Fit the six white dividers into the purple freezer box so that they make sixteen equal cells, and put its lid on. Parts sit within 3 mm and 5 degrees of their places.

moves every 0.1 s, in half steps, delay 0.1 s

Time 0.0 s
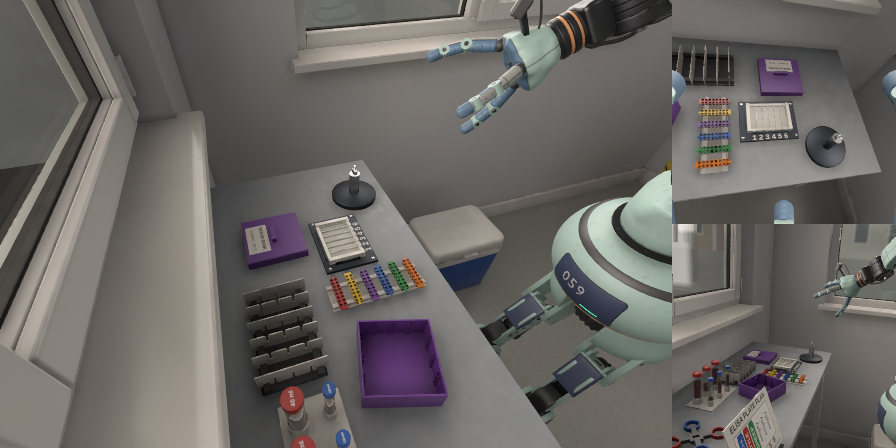C544 R549558383417555500513519597142t500418647i571541647m429541647e660479335

hold
B501498500
B505493500
B510487500
B515481500
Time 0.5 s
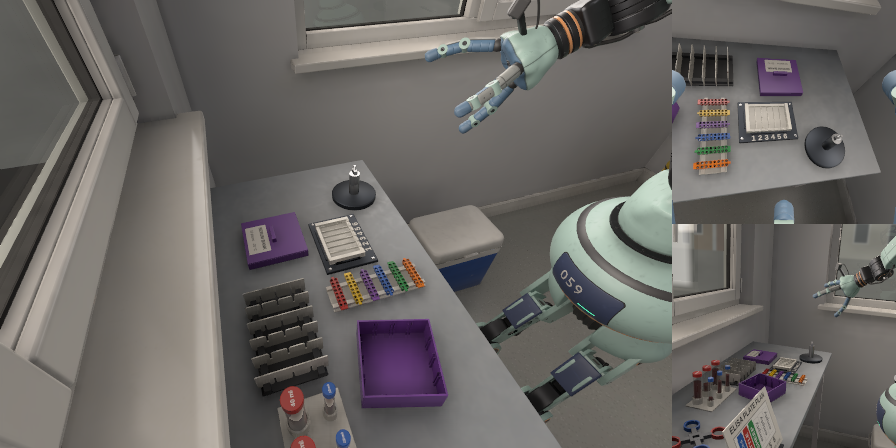C544 R547558383417555500513519597142t500418647i571541647m429541647e658479336

B519475500
B522471500
B524468500
B526466500
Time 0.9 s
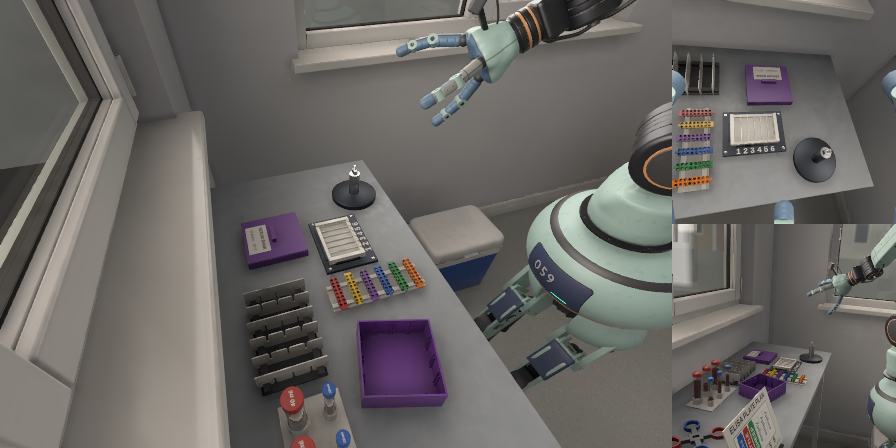C544 R535558392417555500513519597142t500418647i571541647m429541647e648479343

B526466500
B525467499
B523470499
B520473500
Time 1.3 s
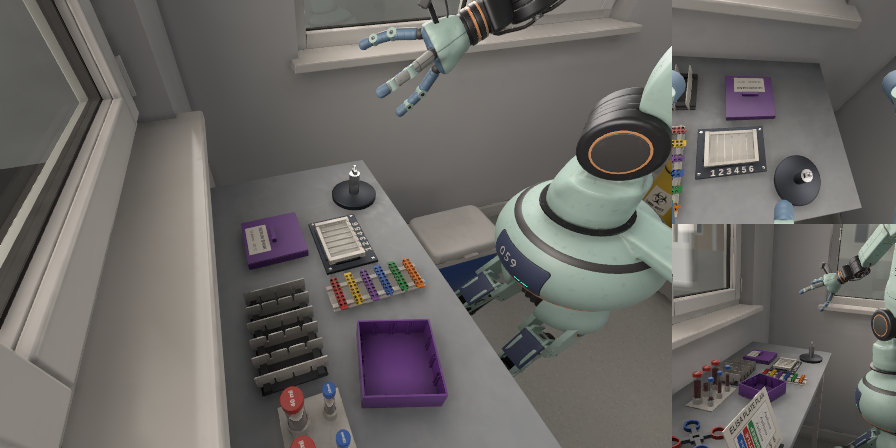C544 R521558401417555500513519597142t500418647i571541647m429541647e632479353

B517478500
B513482500
B508489500
hold
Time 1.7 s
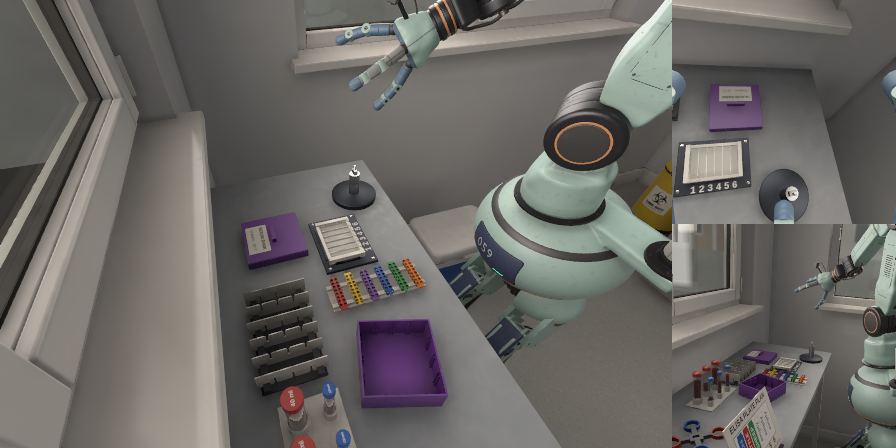C544 R510558409417556500513519597142t500418647i571541647m429541647e621479361

hold
hold
hold
hold
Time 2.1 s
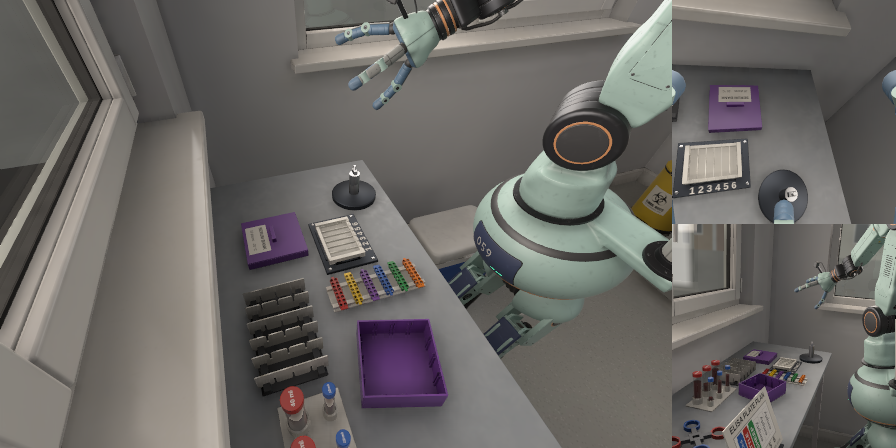C544 R510558409417555500513519597142t500418647i571541647m429541647e621479361

hold
hold
R491514492506494495500t500504500i496498500m504498500
R480528483512486489500t500512500i490494500m510494500
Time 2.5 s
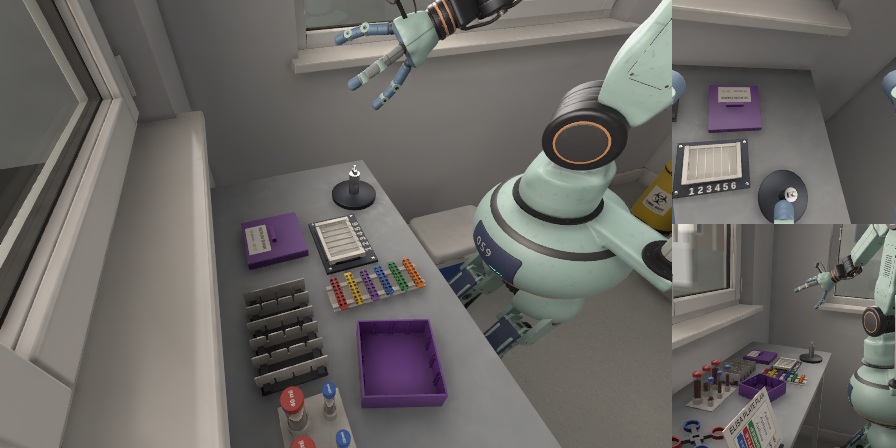C544 R510558409417555500513519597142t500418647i571541647m429541647e620479361

R473542476516480485500i490494500m510494500
R469548473518476483500t500510499i491495499m509495499
R467550470520474482500t500507500i491495500m509495500
R468550467520474483500t500505500i490495500m510495500
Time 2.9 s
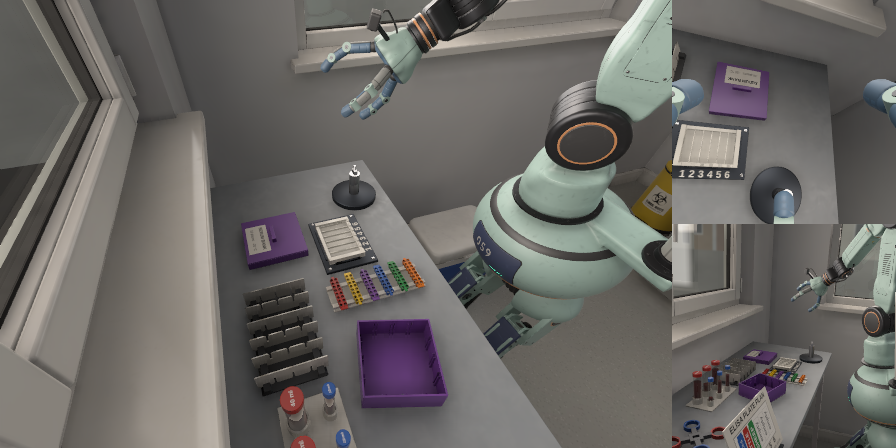C544 R504566404423564496501507600122t500431647i560534647m440534647e615478368

R467548465520472486500t500505500i490494500m510494500
R469546464521472488500t500506500i490494500m510494500
R470546461522472489500t500508500i490494500m510494500
R472544460520472490500t500508500i490494500m510494500
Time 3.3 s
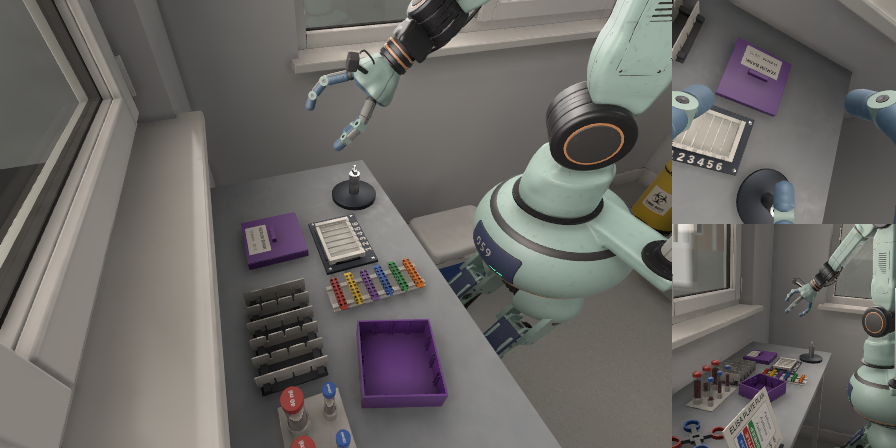C544 R497578395433574492477490597097t500439647i547527647m453527647e604477375

R473544458520472490500t500508500i490494500m510494500
R474542455521472492500t500508500i490494500m510494500
R475542452522470494500t500509500i489494500m511494500
R475540452522470496500t500511500i489494500m511494500
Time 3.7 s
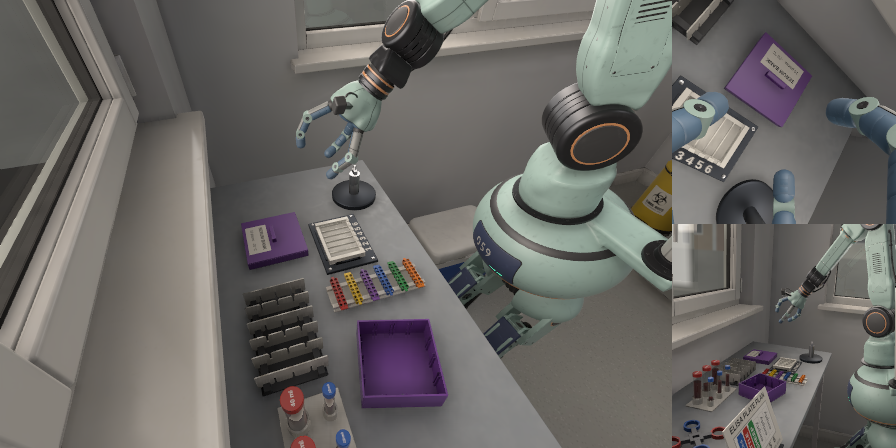C544 R491588385440580491456477587072t500449647i535520647m465520647e592478378

R475540450521470497500t500512500i489494500m511494500
R475540445521470497500t500512500i489494500m511494500
R479540443519470497500t500512500i489494500m511493500
R480538441520470499500t500513500i495497500m505497500
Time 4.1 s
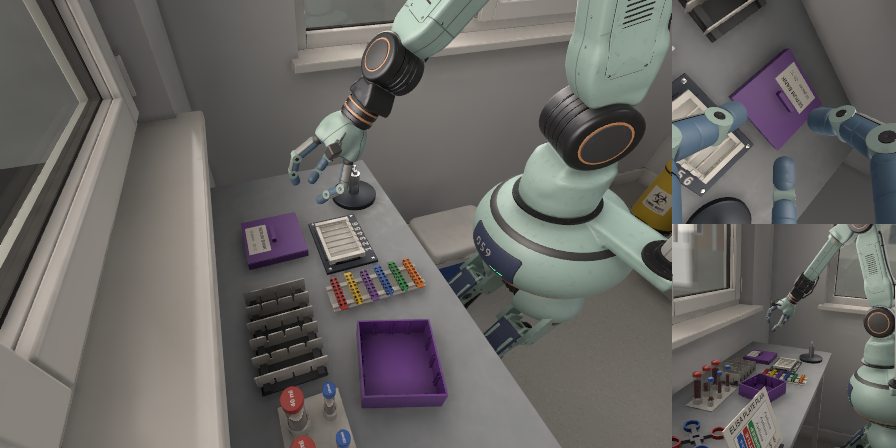C544 R486596375444582491440467572047t500462647i524514647m476514647e581481378

R482536440520470499500t500512500i495497500m505497500
R482536435521468501500t500513500
R484536435519468502500t500504498i492495497m508495497
R485536432517470503500t500513494i480488489m520489489
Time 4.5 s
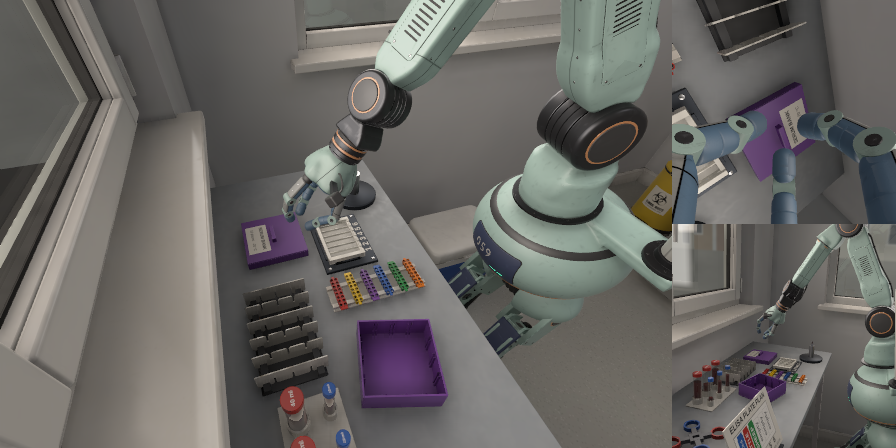C544 R482606360446584492423456547024t500479647i516510647m484510647e571486374

R488534430517468503500t500506498i493496497m507496497
R491534427518468505500t500513495i488493492m512493492
R494534423516468506500t500496504i509506505m491506505
R495534422516468506500
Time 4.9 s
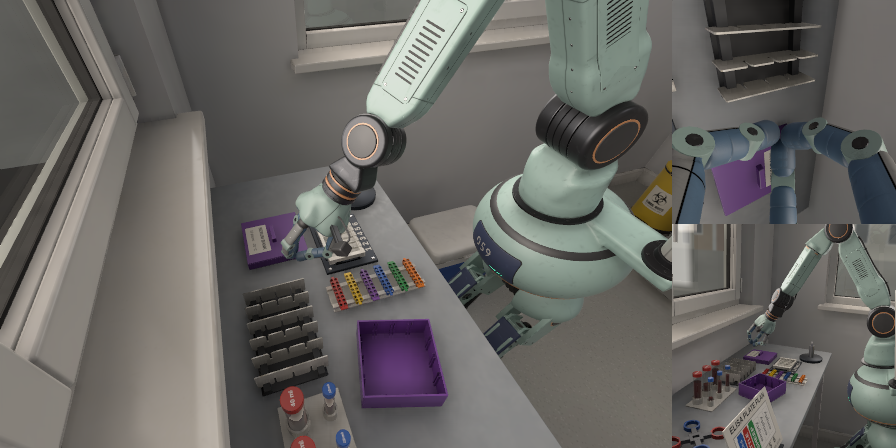C544 R480615344446584491417449521000t500489642i506502642m494502642e563491367

R499534420516466506500
R503534419515466508500
R506532421512470507500
R507528428510472506500
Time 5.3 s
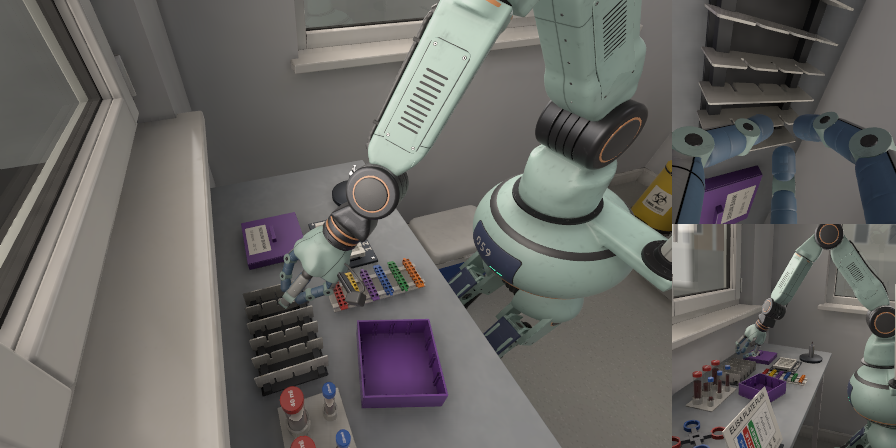C544 R480622328445583488417444496018t500482647i515508647m485508647e557497358

R507520441508478507500
R508514456507484505500
R505508478504490503500
hold
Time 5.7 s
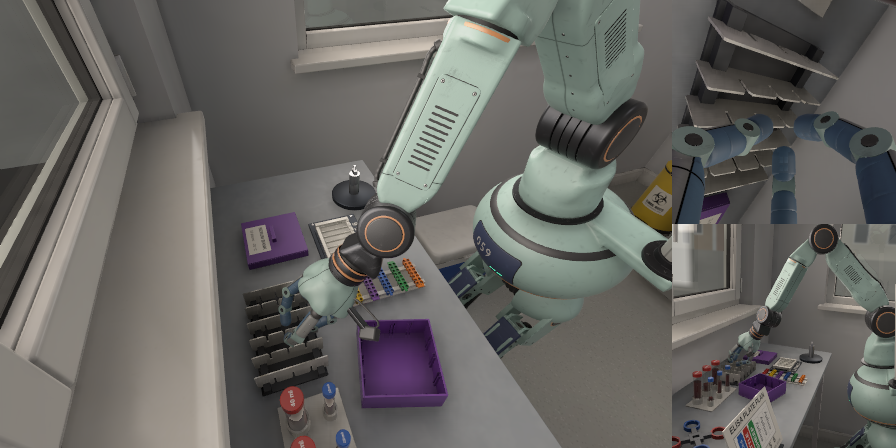C544 R481627315444581485422442479019t500482647i515508647m485508647e554502351

R500500500
hold
Rt500511499i498499500m502499500
Rt500527486
Rt500531477
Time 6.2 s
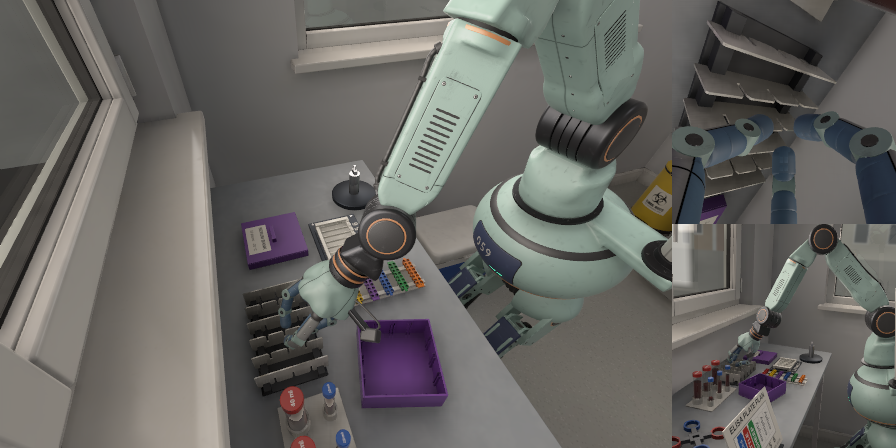C544 R482627314443581484422441477019t500482647i515508647m485508647e554502351

Rt500529474
Rt500522473
Rt500515480
Rt500507484
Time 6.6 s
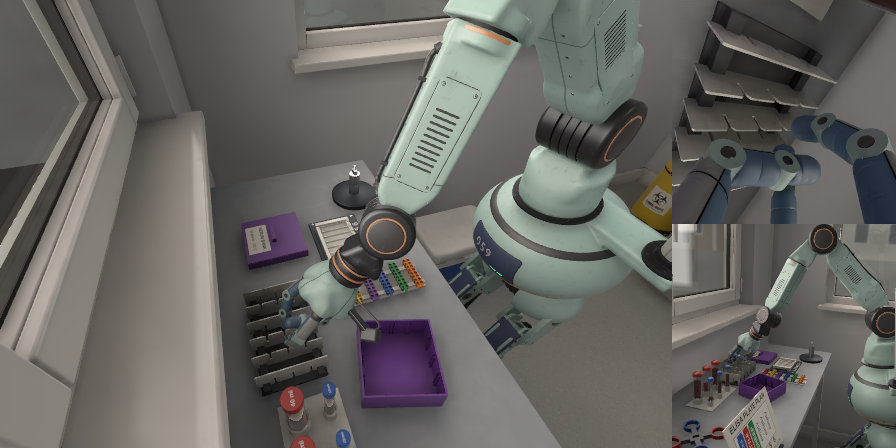C544 R481627314443581484422441477019t500522619i513507647m487507647e554502351

hold
Rt500500495
Rt500499496
hold
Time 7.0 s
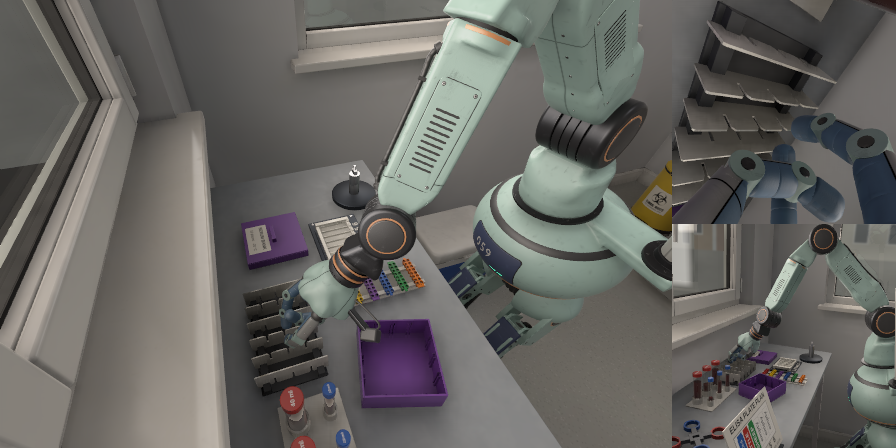C544 R481627314443581484422441477023t500528601i513507647m487507647e554502351

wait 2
R490514494500498500500
R480530487499496498500t500500501
R476540487499496498500
R477538489500496500500t500500502
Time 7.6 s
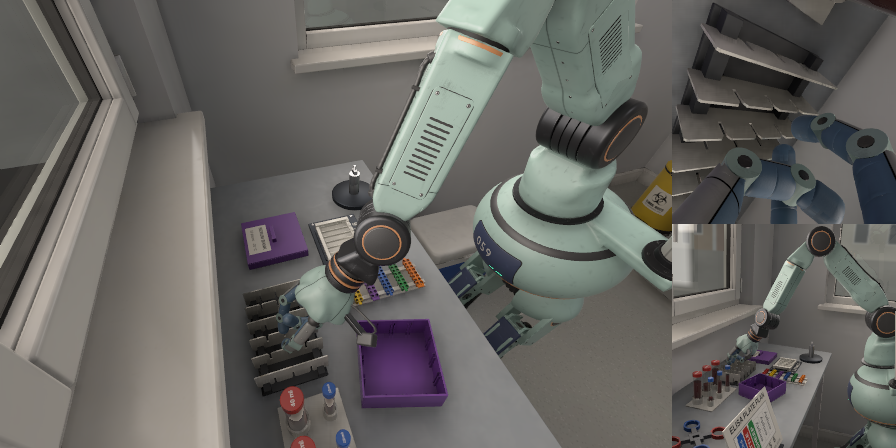C544 R479630313444581483422442476023t500528600i513507647m487507647e552505350

R485534492
R494526496
R499514498
hold
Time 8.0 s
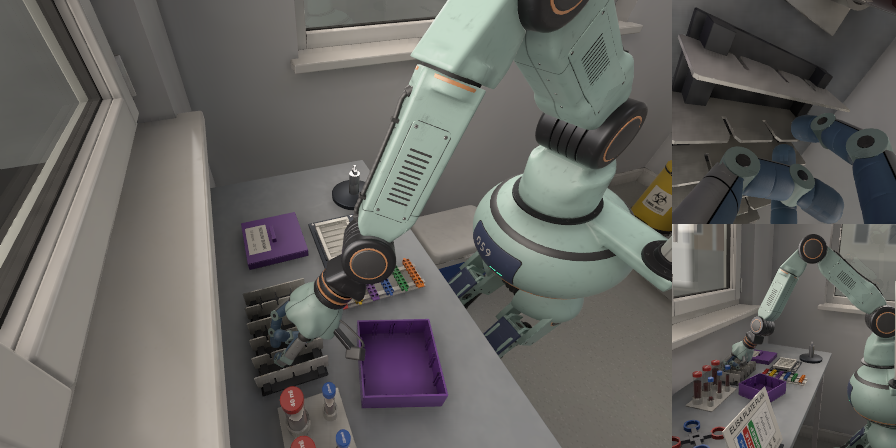C544 R476637311445581482423442475023t500528602i513507647m487507647e547511347

hold
hold
Ri494497500m506497500
hold
hold
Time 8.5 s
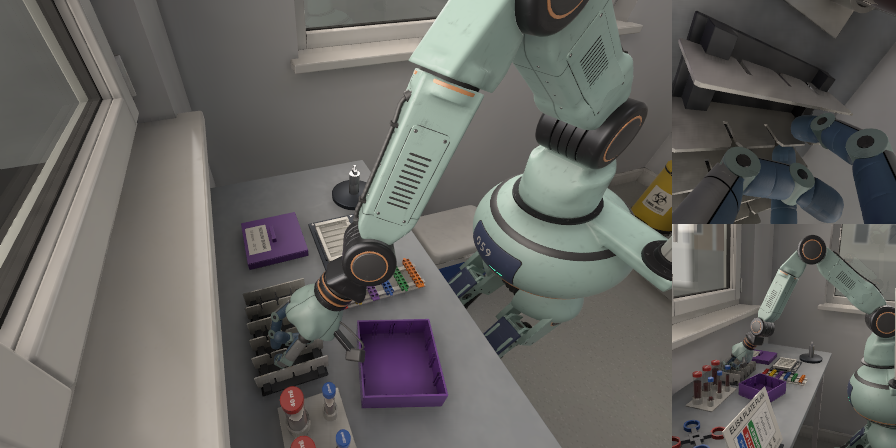C544 R476638311444581482423441475022t500528602i512507647m488507647e546511347

hold
hold
Ri497499499m503498499
Rt500500499i496498499m504497499
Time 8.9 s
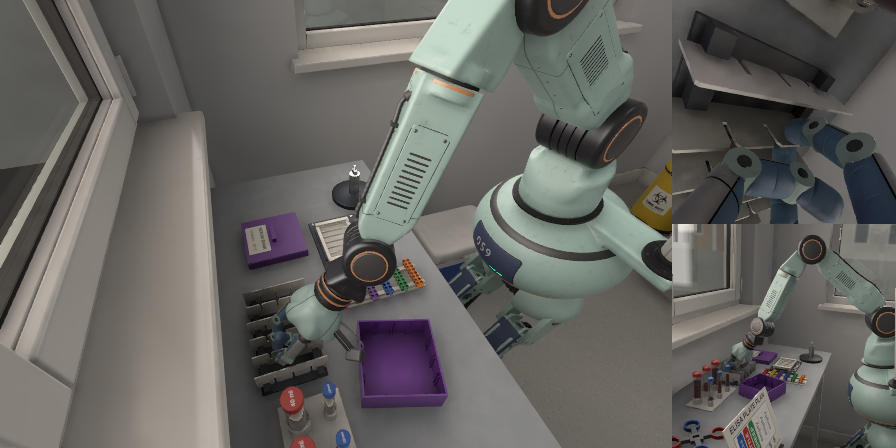C544 R476638311444581482423441475015t500528602i508505647m492505647e546511347

Rt500500498i495498498m505497498
hold
Ri494498497m505498497
Rt500500501m506499497
hold
R500496500
R500476500
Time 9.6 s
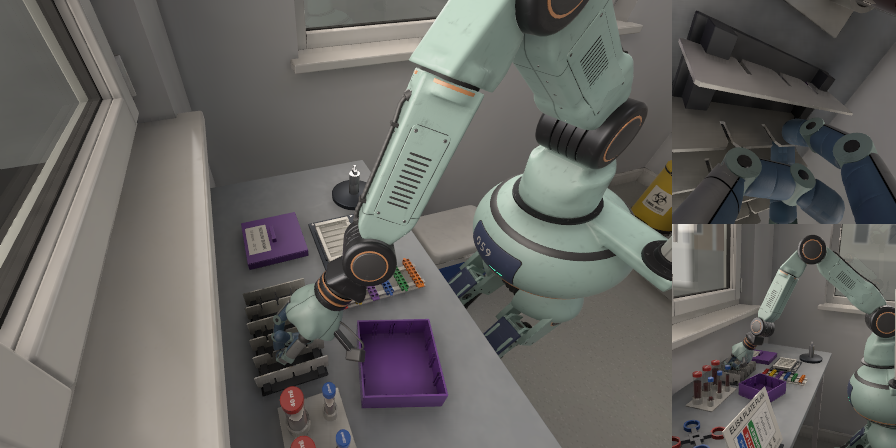C544 R476638311444581482423441475013t500528601i507503647m493503647e546511347

R498454501498498501500
R500440500498494505500
R503442501501490511500
R506448504504482513500
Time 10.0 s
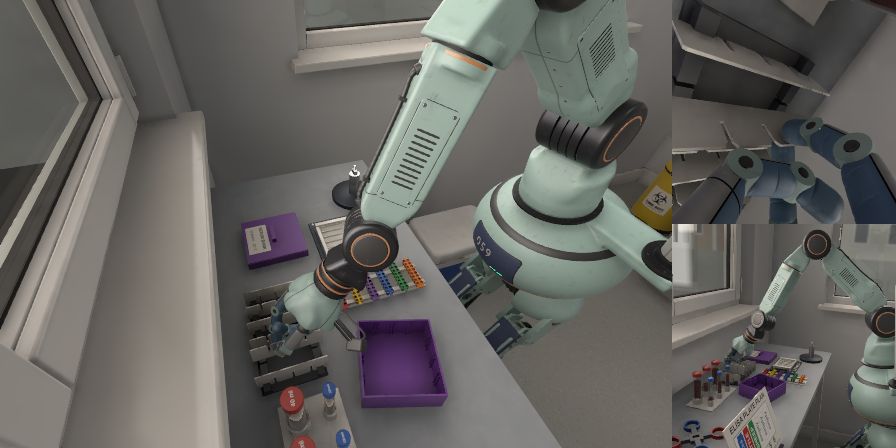C544 R476629311443580480424440474013t500528602i507503647m493503647e550506350

R511454504505474515500
R521458506505470515500
R528464507503468512500
R535472507503468510500
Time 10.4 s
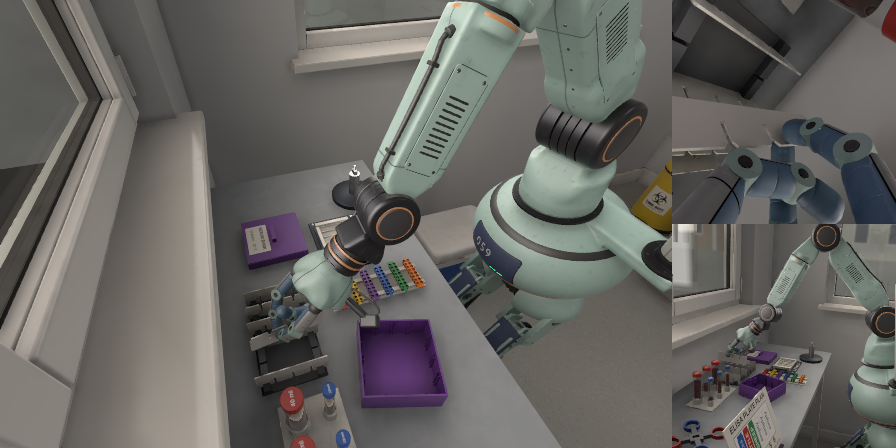C544 R478620311439575473436434461013t500528602i507503647m493503647e557499354

R542480508501466506500
R544488508501466502500
R545494509503468501500
R546498508502468499500
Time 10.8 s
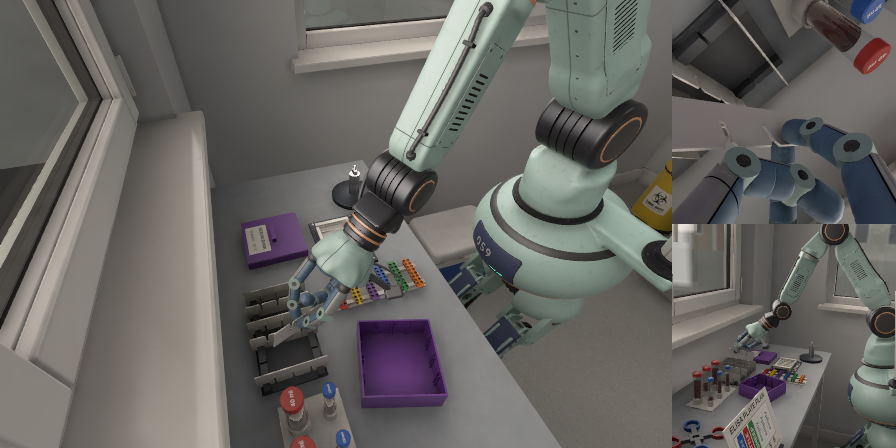C544 R488613313444571458453431445013t500528602i507503647m493503647e561493360

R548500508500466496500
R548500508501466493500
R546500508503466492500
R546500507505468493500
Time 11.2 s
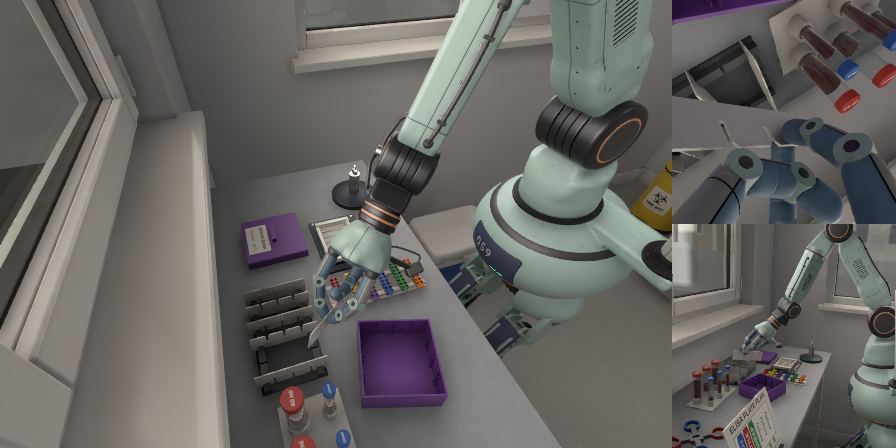C544 R499613314458573446467432434013t500528602i507503647m493503647e564491364

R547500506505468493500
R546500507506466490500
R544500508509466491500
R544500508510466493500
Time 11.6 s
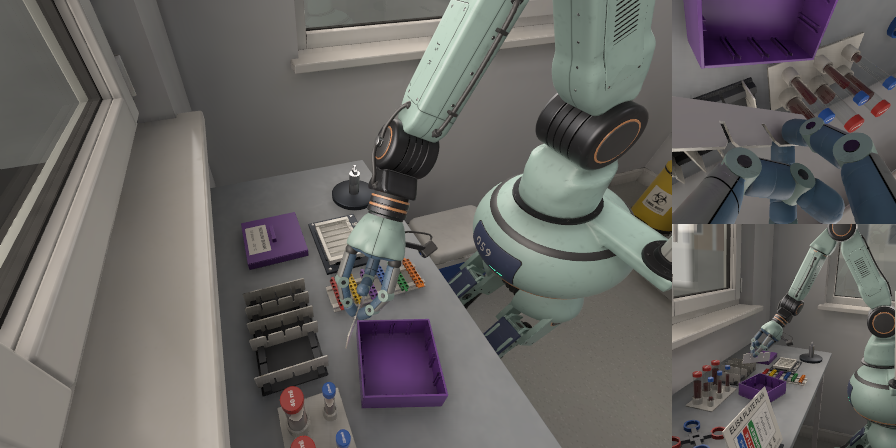C544 R509613316476577441480437425013t500528602i507503647m493503647e566489367

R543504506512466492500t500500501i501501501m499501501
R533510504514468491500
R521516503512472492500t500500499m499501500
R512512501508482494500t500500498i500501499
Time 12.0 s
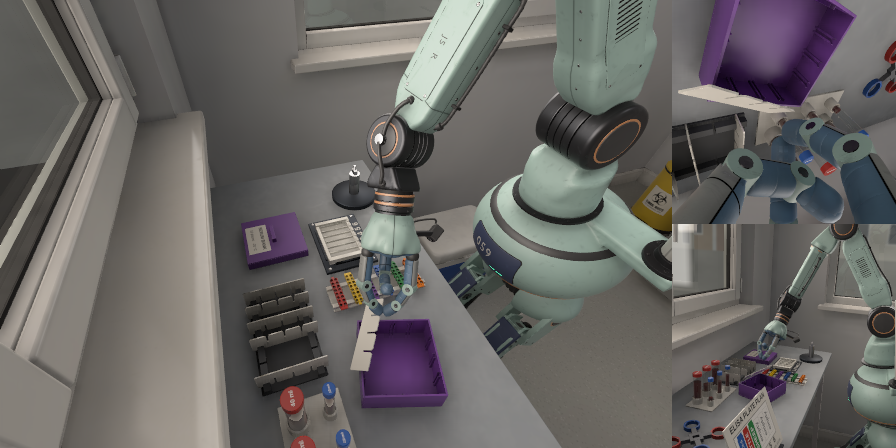C544 R519614317495583444497444417013t500528602i507503647m493504647e567489367

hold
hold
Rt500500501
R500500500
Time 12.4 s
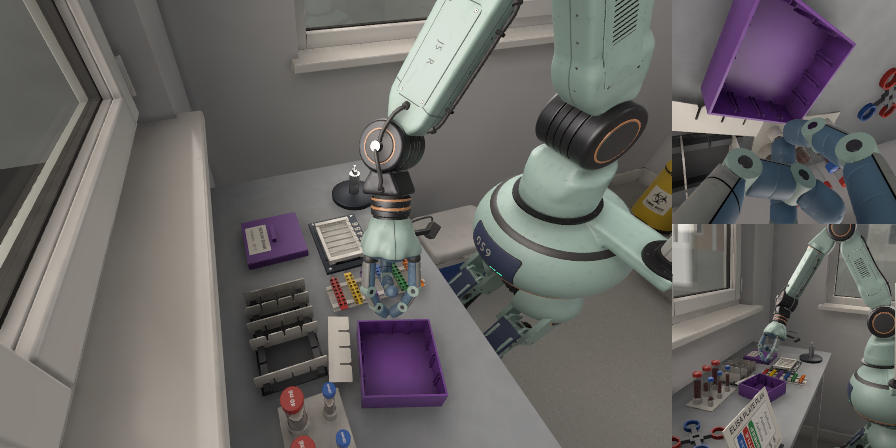C544 R521616317501585447502447415014t500528600i508504646m492504647e565490367

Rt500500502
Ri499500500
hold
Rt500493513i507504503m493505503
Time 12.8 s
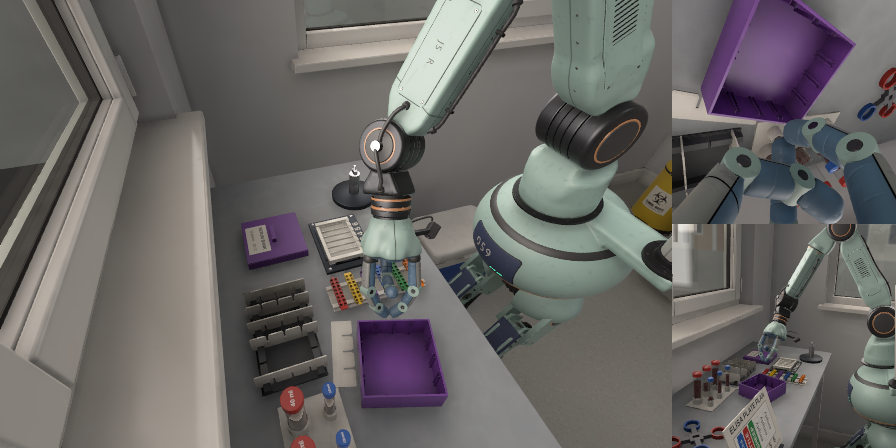C544 R521616317501585447502447415014t500528602i508504646m492504647e565490367

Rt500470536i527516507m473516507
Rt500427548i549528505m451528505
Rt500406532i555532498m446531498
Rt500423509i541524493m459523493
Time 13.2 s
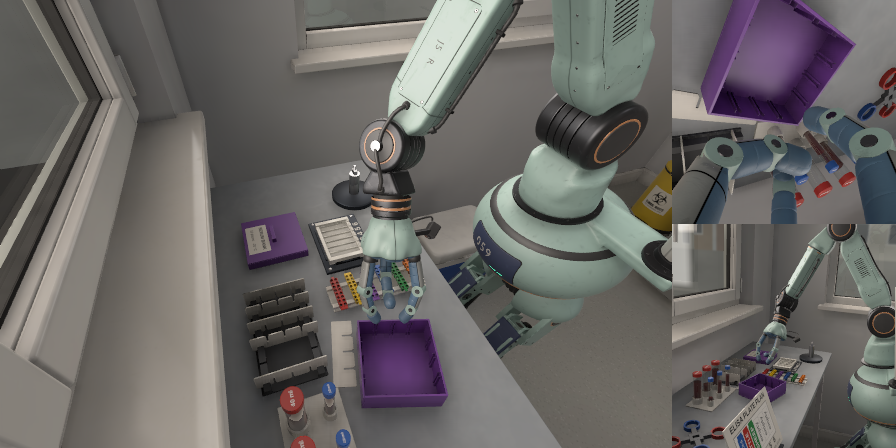C544 R521616317501585447502447415032t500499639i530517654m470518654e565490367

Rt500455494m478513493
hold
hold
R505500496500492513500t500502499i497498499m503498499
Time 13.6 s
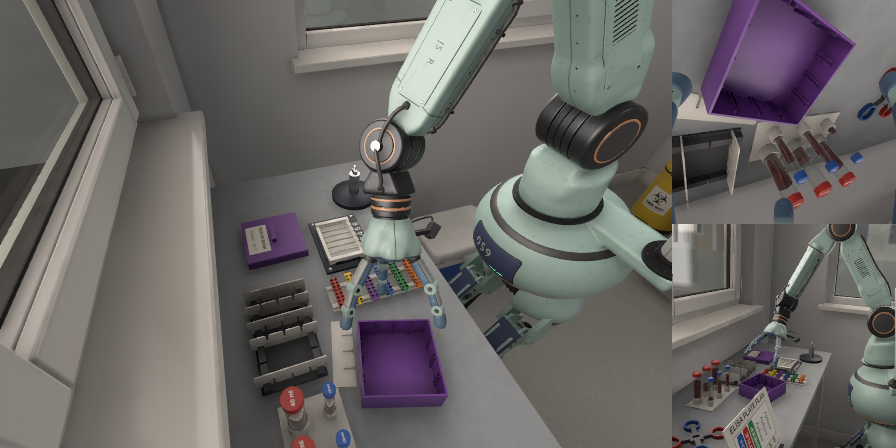C544 R521616317501585447502447415142t500420647i570540647m430540647e565490367

R511500490502482528500t500514500i490494500m510494500
R513500489504480531500i490494500
R512500488506480530500t500510500i490495500m509495500
R510500488510478529500t500505499i491495499m509495499
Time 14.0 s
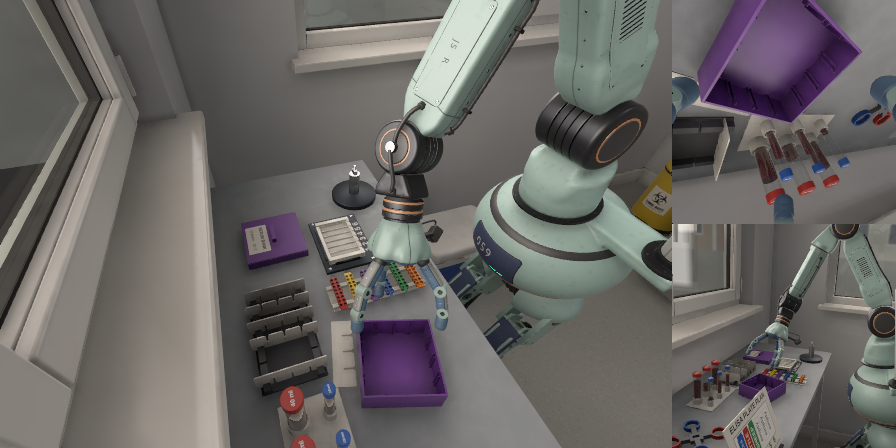C544 R522616316493585448519450415126t500430647i562536647m438536647e568488366

R511502490511476528500t500504500i491495500m509495500
R511502490513476527500t500504500i490494500m509495500
R511502490514476524500t500506500i489494500m510494500
R508502489516474523500t500508500i490494500m510495500
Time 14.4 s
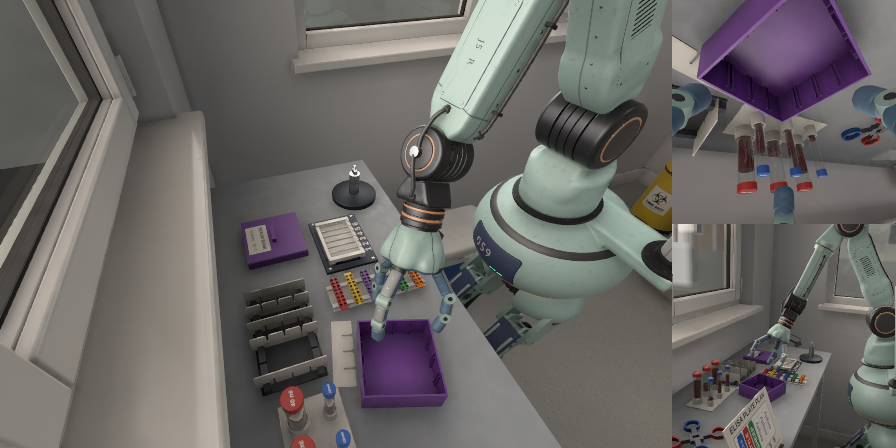C544 R524616314483586453543464417106t500436647i552530647m448530647e573486365

R508504489518474523500t500508500i490494500m510494500
R508504489519474520500t500508500i490494495m510494497
R509504491519474520500t500508500i490494492m510494493
R506504490520474519500t500508500i495497495m505497496
